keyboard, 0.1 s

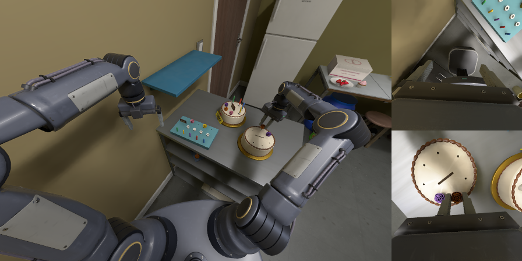R 396 564 510, -17 98 -11, -55 0 84, 25. L -197 385 352, 0 100 0, 99 0 13, 110. Base. Camera 695, 0 77 64, 100 0 0

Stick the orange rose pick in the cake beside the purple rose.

R> f4 x25
